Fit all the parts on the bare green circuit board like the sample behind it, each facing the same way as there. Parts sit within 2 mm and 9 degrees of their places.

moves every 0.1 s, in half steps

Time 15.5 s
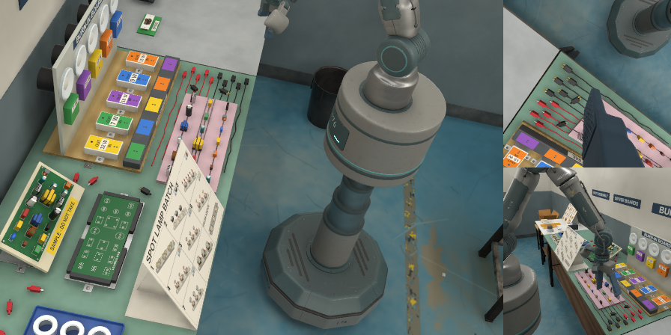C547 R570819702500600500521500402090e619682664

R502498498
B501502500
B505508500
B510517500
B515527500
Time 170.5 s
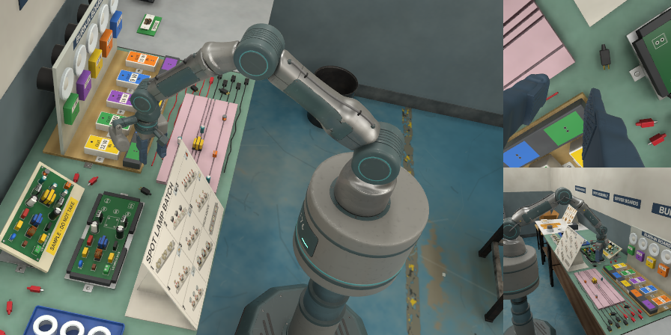C547 R480859581500600500414500448044e549730561

R570496583500454500500
R576496578503454500500
R581496574503452500500
R587498567501452499500
R591502562500454500500
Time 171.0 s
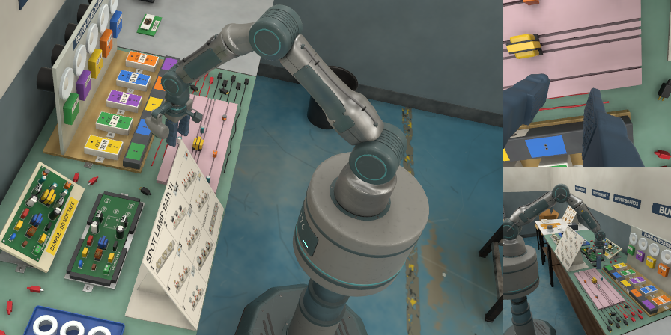C547 R501859604499600500447500415044e559724573

R591508556502454499500
R581518544502456499500
R565528532502458499500
R537530516500468500500
R516526506500480498500
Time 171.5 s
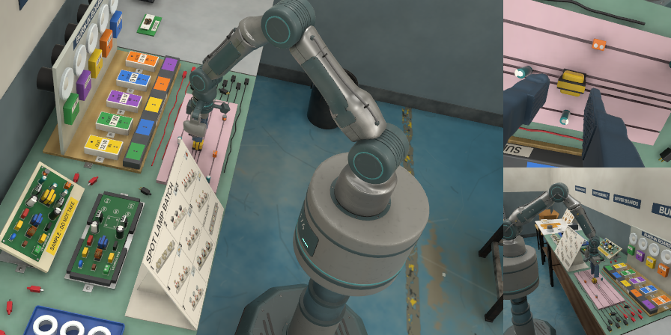C547 R519865614499600500481500402044e565723582

R504514499
R502504498502498500500
hold
hold
hold
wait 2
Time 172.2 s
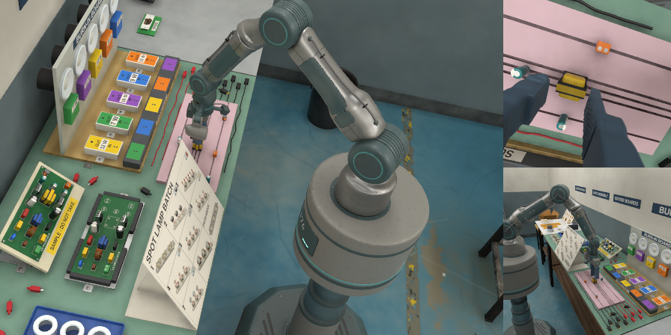C547 R519867614500600500485500401044e564724582

R500496498
hold
hold
hold
R502506500
R502514500
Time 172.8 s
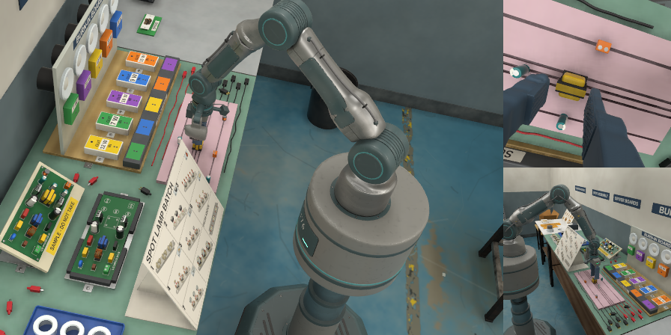C547 R519868614500600500485500401044e564725583

R502524500
R502528500500500500500
R502530500
R504526497
R504520499
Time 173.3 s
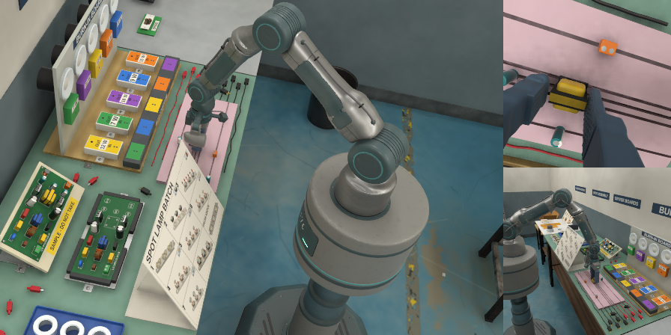C547 R519876614500600500485500401044e561730585

R502512502
R503506504
hold
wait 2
R502496498500500500489
hold
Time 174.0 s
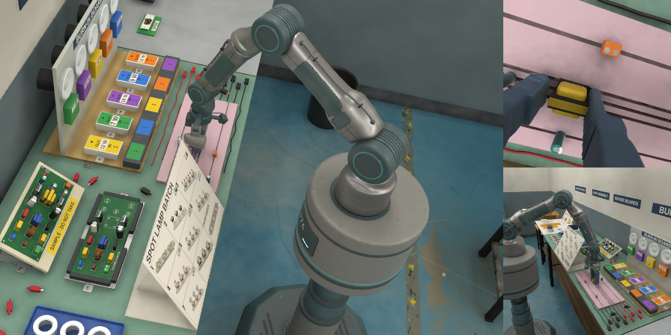C547 R519877615500600500485500401044e560732585

hold
hold
hold
hold
R502498500500500500495
hold
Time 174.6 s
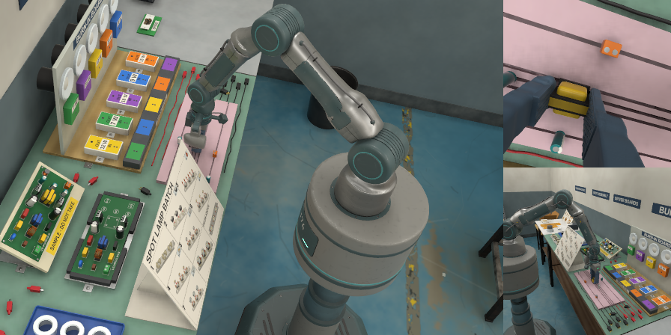C547 R519877615500600500485500401037e560732585

hold
R502470498
R499442496
R488418490
R474414477
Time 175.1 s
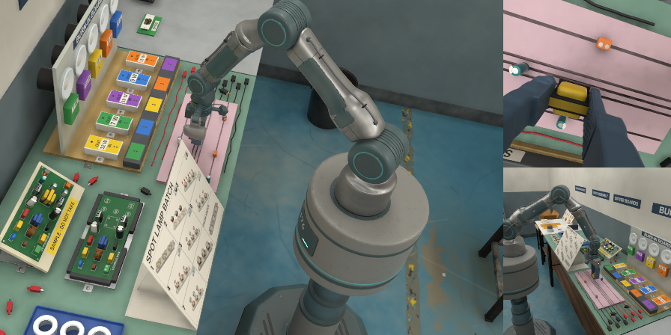C547 R517866614500600500485500401037e563725583

R447430457
R425458440
R415482428
R416492423
R421496419
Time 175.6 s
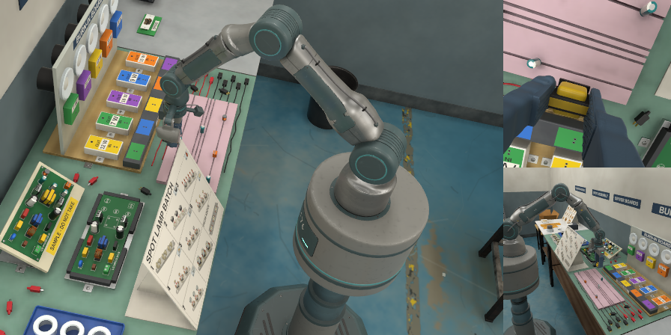C547 R497858597501600500485500401037e557724571

R425496414
R428496412
R432496409
R435496404
R443498401
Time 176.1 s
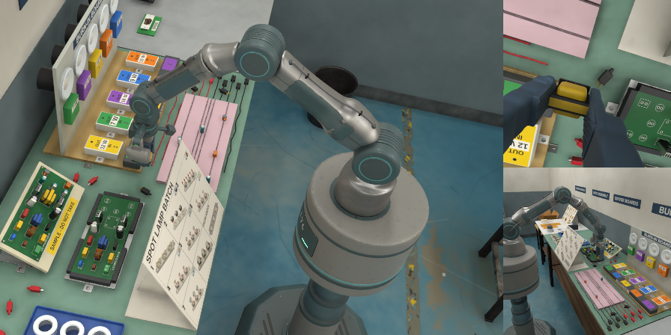C547 R478858574501600500485500401037e548729557

R447496399
R452496396
R456496393
R462498392
R466500392
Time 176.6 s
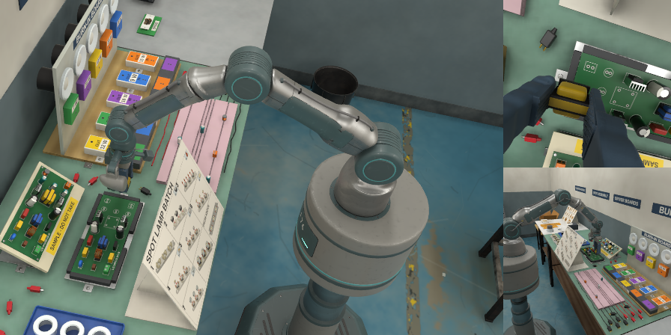C547 R467858549500600500485500401037e543735542

R470504391
R478516402
R486528421
R494532456
R498526484
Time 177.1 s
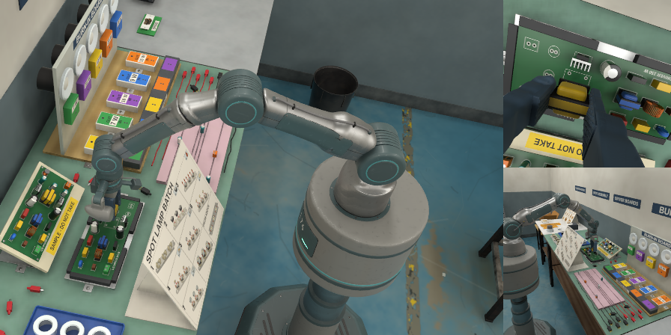C547 R461864527500600500485500401037e539743530

R502514500
hold
R504498499
hold
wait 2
R502510500500502500500
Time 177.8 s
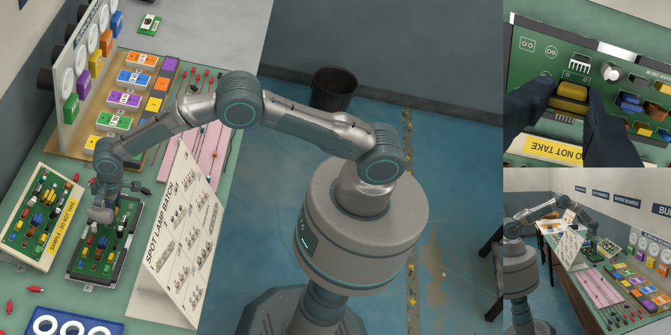C547 R461866527500600500485500401037e538744530

R502524500
R502532500
R500524500500500502500
R502516500
R504512499
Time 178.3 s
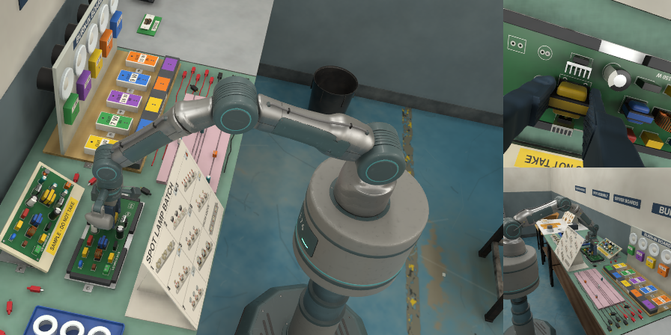C547 R461872527500600500484500401037e537749530

R502508500
R502506500
R502502500
hold
hold
hold
